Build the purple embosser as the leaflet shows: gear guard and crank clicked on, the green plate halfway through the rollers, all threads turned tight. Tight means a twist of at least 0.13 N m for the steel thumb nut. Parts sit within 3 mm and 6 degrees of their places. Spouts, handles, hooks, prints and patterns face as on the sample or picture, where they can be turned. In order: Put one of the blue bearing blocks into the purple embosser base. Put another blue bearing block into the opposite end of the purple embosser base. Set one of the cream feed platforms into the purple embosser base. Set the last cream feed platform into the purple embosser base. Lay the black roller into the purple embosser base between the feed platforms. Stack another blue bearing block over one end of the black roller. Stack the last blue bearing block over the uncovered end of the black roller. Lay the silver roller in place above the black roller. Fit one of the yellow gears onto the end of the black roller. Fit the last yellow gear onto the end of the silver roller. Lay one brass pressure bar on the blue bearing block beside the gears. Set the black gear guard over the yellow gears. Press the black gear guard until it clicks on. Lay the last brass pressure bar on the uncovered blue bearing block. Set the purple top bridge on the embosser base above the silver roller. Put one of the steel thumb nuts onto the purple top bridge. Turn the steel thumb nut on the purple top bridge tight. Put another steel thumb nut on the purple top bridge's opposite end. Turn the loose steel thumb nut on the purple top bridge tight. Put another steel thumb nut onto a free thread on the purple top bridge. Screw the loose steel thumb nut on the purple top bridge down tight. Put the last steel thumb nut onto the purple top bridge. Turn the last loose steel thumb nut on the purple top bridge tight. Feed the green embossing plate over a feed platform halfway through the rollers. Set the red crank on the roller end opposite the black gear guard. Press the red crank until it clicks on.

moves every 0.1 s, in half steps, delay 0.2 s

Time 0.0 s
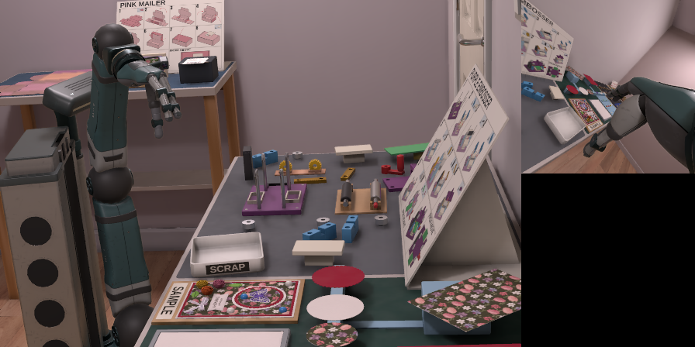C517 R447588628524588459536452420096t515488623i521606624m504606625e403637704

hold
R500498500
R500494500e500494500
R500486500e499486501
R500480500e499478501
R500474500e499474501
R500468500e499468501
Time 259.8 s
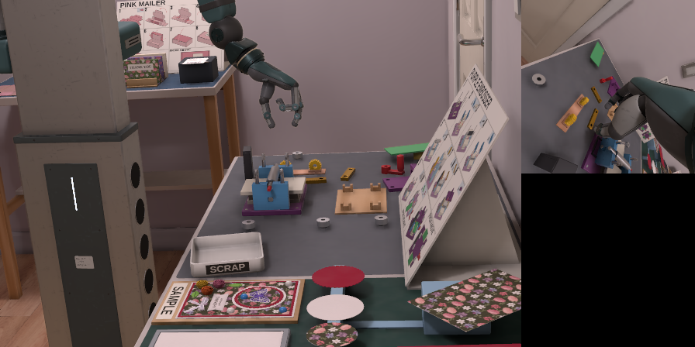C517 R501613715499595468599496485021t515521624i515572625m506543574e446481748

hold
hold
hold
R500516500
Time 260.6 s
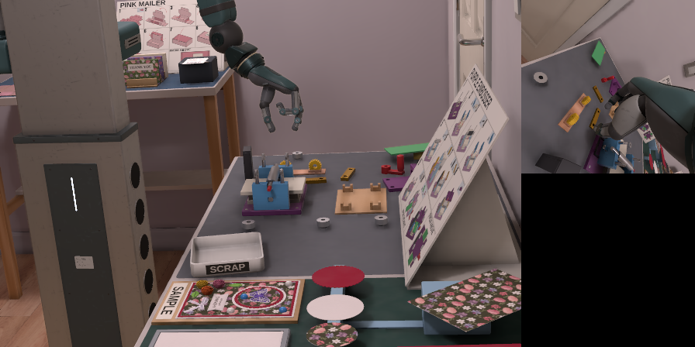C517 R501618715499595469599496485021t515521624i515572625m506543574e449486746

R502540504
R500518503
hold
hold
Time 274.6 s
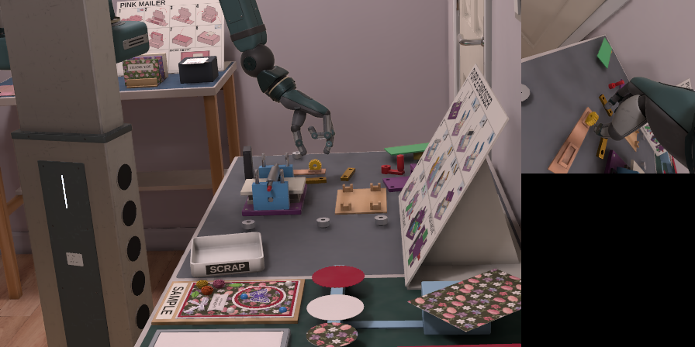C517 R517631714499595469599496486021t515521624i515572625m506543574e460499746

R499530501
R500520500
R500512500500500500500
hold
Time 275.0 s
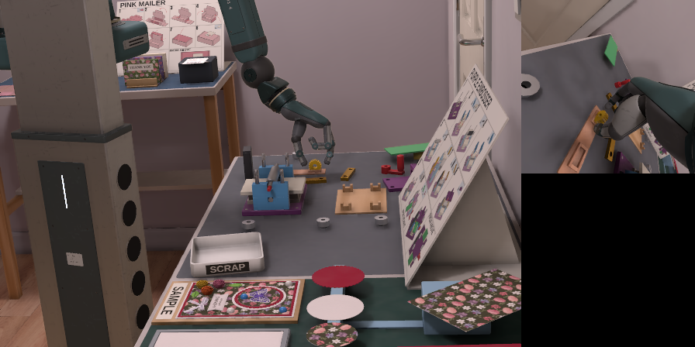C517 R517637714500595468599496487021t515521624i515572625m506543574e462503746

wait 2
Rt500504500i500495500
hold
Ri500495500
Rt500503501i500495500
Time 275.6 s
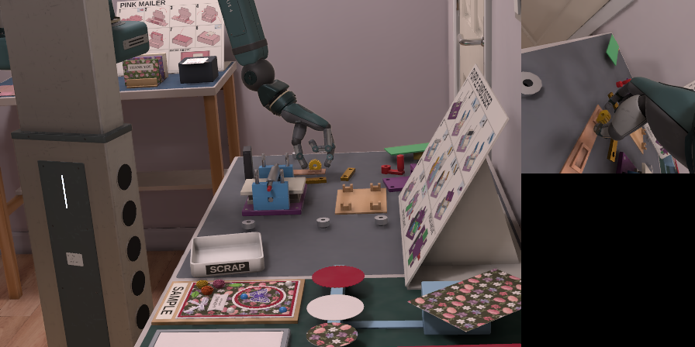C517 R517638714500595468599496487021t515522624i515572625m506543574e463505745

Rt500503501i500495500
Rt500503500i500495500
Rt500501500i500495500
Rt500502499i500498499
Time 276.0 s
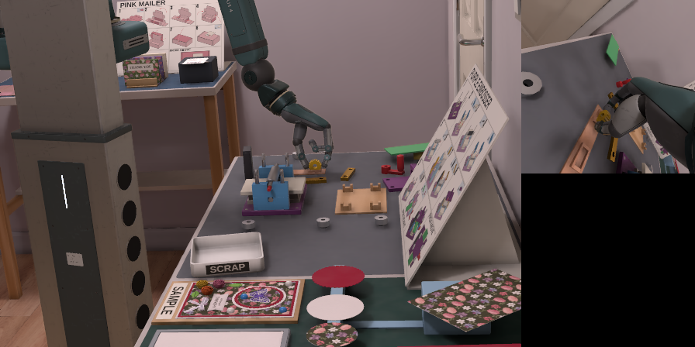C517 R517638714500595468599496487013t515526625i515565626m506543574e463505745

Rt501507498i501494498m500500499
Rt501512497i501491497m500500497
Rt501514497i501489497
Rm500500497
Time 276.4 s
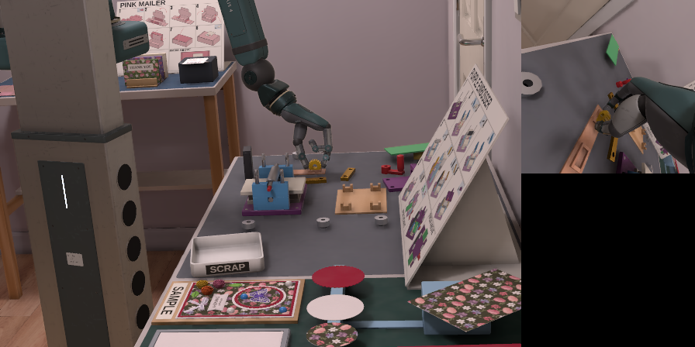C517 R517638714500595468599496487012t515526624i515563625m506544574e463505745

Rt501512497m500500497
Rt501511497i502488496m500500497
Rm500500497
hold
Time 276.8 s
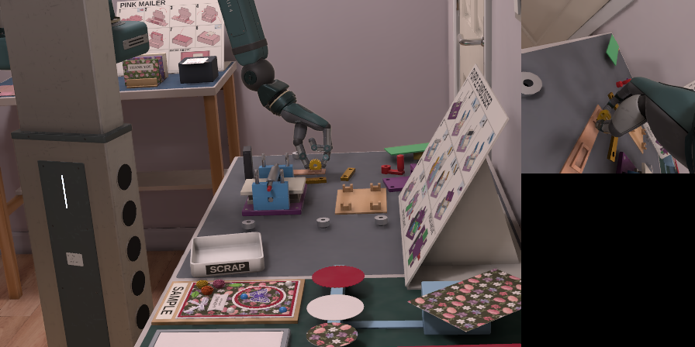C517 R517638714500595468599496487010t515528624i515563625m506544570e463505745

Ri502489497m500500497
R500490500
R500474500
R497460494500500503500m500500497
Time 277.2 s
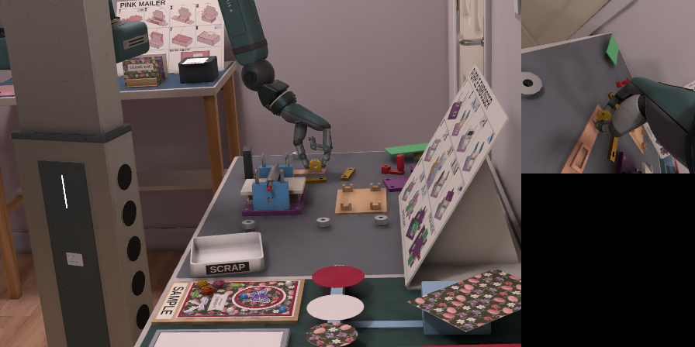C517 R517637714500595468599496487010t515528624i516563625m506544566e462504745

R488454483500500506500
R477448470502502513500
R463442451502502521500m500501499
R456436439502500524500
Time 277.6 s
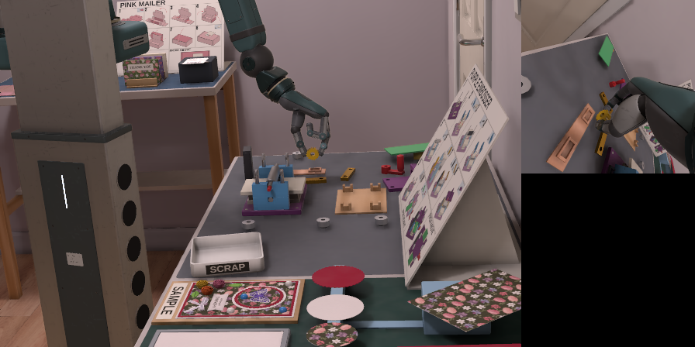C517 R516629712497595468599499487010t515528624i516563625m506544564e460498746

R453434433504500525500
R451442432506500525500
R451456432508500524500
R459482442506500520500
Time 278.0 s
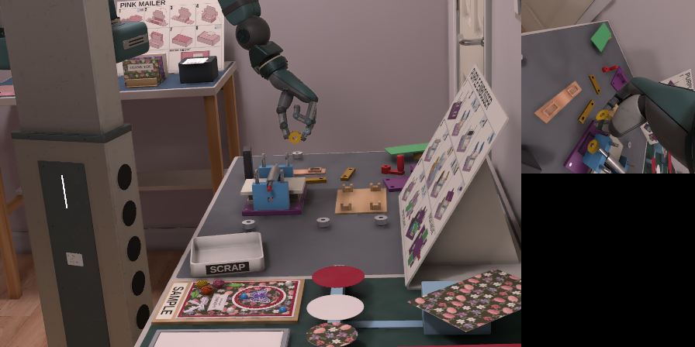C517 R506615700480594471598517487010t515528624i516563625m506545563e451487743

R469510457506500514500
R482540475503500508500
R491564489
R497568497
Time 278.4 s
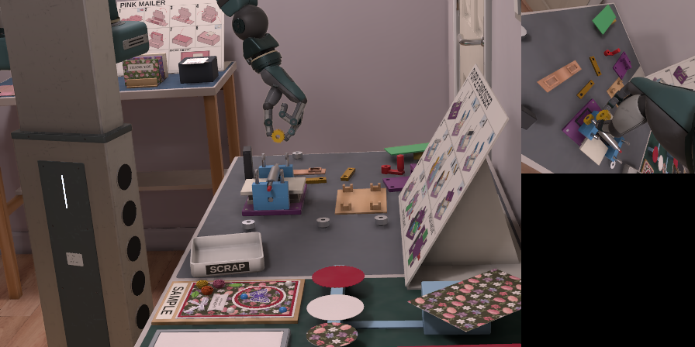C517 R497615689468591475595530488010t515528624i516563625m506545563e446488737

R499552499
R500530500
hold
hold
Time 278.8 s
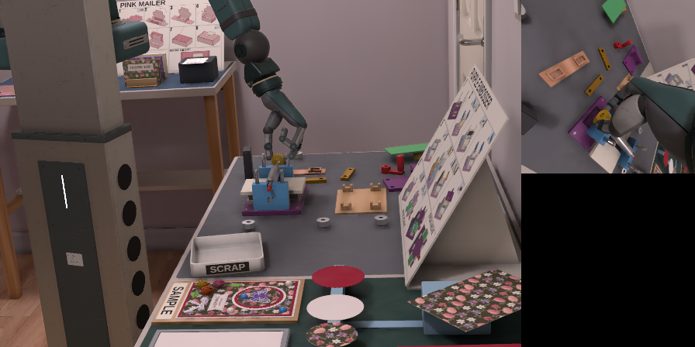C517 R497626688467591475594531488010t515528624i516563625m506545563e449495734

R500500500
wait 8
R499502499
R497502494
R498500490
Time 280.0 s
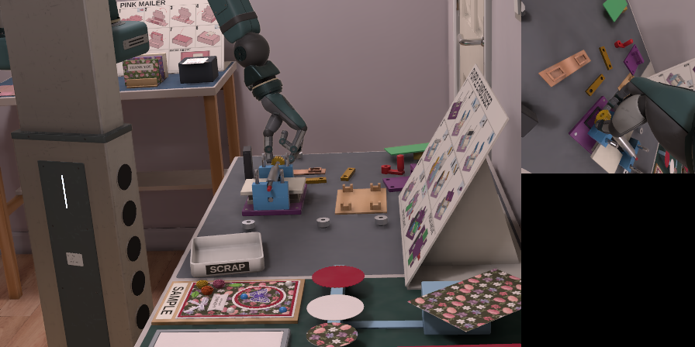C517 R497627688467591475595530488010t515528624i516563625m506545563e450496734

R498500490
R498500490
R500500492500500500500
hold
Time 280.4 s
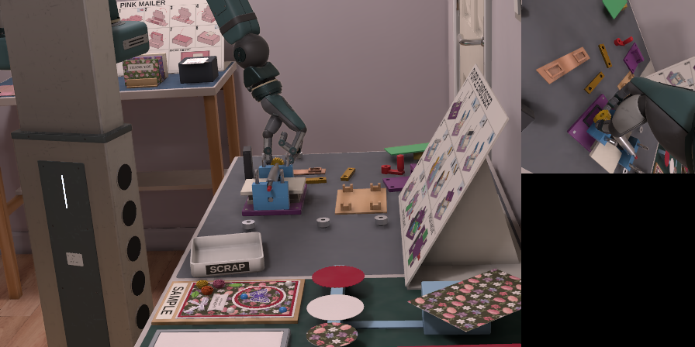C517 R496627687467591475594531488010t515528624i516563625m506545563e449497733

hold
hold
R500500494499500499500
R498500490
R497500489
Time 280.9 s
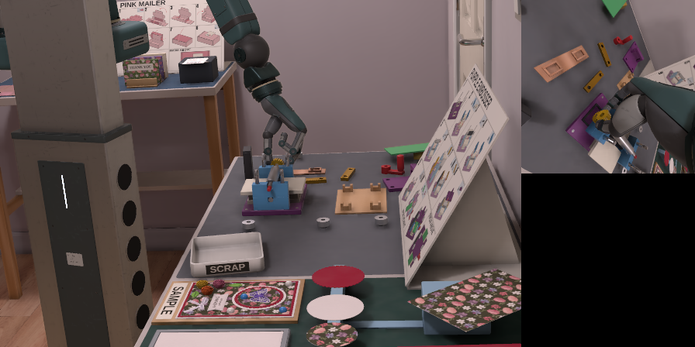C517 R497627686467591475594531488010t515528624i516563625m506545563e449497732

R498502490499498501500
R498502493
hold
hold
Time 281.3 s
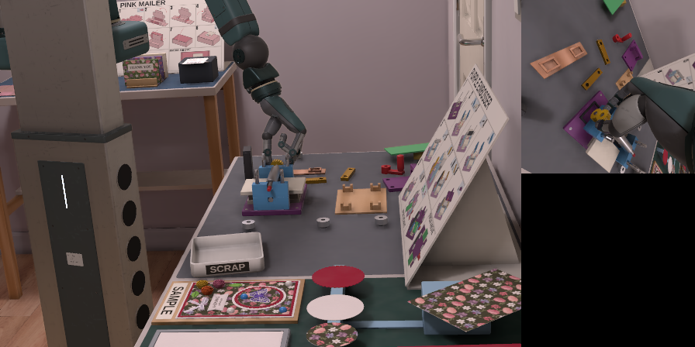C517 R496628684467591473594531488010t515528624i516563625m506545563e449498732

R500500500
Rt501508498i501491497
Rt500503499i500497499
Rt500499500i500501500
Rt500497500i500503500
